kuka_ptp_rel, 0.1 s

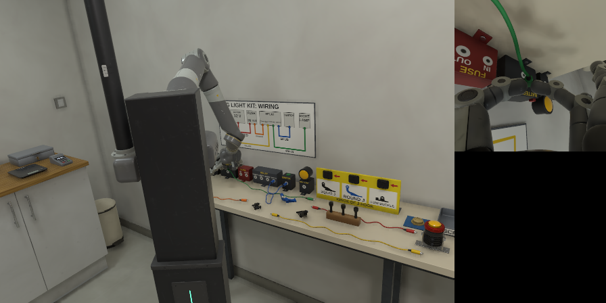R joints 1 66 -19 107 -38 -50 -37, 665 -83 86, 57 23 -79, -23 97 11, 4, tips 0 -17 159, 30 101 173, 0 11 160, -30 101 173. Torso joints 982. Base. Camera -985 -242 733, 95 9 -31, 6 -99 -10

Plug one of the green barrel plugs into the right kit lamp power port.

PTP_REL {A1 -0.60, A2 -3.88, A3 -0.49, A4 2.62, A5 -1.26, A6 0.60, A7 0.51}
GRIP(0.0)
SET_thumb({thumb_x 0.0, thumb_y 1.0, thumb_z -1.0})
SET_index({index_x 0.0, index_y -0.9, index_z 0.5})
SET_middle({middle_x 0.0, middle_y -2.0, middle_z -2.0})
SET_ring({ring_x 0.0, ring_y -1.1, ring_z 1.2})
